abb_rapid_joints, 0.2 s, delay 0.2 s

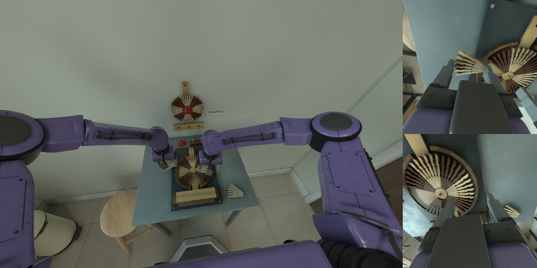R joints 103 32 62 109 -65 -76 98, 447 -87 865, 1 3 -100, -6 -100 -3, 77. L joints 119 19 39 98 -46 -57 72, 496 114 862, 0 -1 -100, 1 -100 1, 72. Torso joints 746. Base. Camera 129 -9 1461, 67 -9 -73, -13 -99 0
T_ROB_R: MoveAbsJ [102.7,32.4,61.8,108.6,-64.5,-76.4,97.7], vmax, fine, tool0;
T_ROB_R: g_MoveTo 77.5;
T_ROB_L: MoveAbsJ [118.8,18.6,38.8,98.4,-45.7,-57.3,71.9], vmax, fine, tool0;
T_ROB_L: g_MoveTo 71.5;
Set_torso [745.9];
Set_base [0.0,0.0,0.0];

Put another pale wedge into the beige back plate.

T_ROB_R: MoveAbsJ [110.3,53.4,51.5,132.1,-74.0,-77.4,117.7], vmax, fine, tool0;
T_ROB_R: g_MoveTo 83.5;
T_ROB_L: MoveAbsJ [117.8,10.7,41.7,98.9,-45.7,-54.3,79.0], vmax, fine, tool0;
T_ROB_L: g_MoveTo 61.7;
Set_torso [745.0];
Set_base [-0.1,0.0,0.0];
